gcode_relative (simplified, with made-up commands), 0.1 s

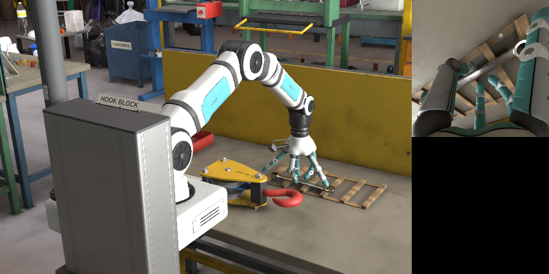R 733 1 35, -1 0 -100, 100 1 -1, 34, tips 0 -25 147, 111 -36 131, 15 21 147, -15 20 147, -113 -37 129. Base. Camera -803 -788 833, 74 57 -35, 59 -80 -4

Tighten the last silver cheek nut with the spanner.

G91 G1 X-0.1 Y0.3 Z-2.8 A0.0 B0.0 C0.0 S35.0
